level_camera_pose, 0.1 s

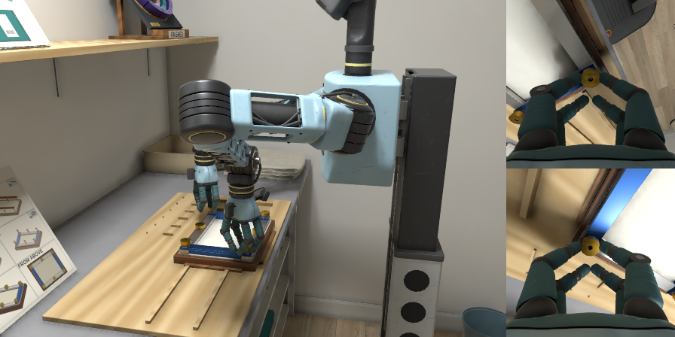R -138 511 1312, 0 100 -1, 35 0 -94, 21, tips 18 -19 131, 19 18 131, -19 8 128, -19 -8 128. L -26 512 1047, 1 100 0, 71 0 -70, 20, tips 19 18 131, 19 -19 131, -19 -10 128, -19 10 128. Base. Camera 1403, 0 29 96, 100 0 0
R466628578500600499535500406021t500500500i500500500m500500500r500500500 L494628512501600500571500430020t500500500i500500500m500500500r500500500 B500500500

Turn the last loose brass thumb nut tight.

R465628581500600500476500403006t500507498i499489496 L492628514500600500520500402006t499495499i500509497m500499500r500501500
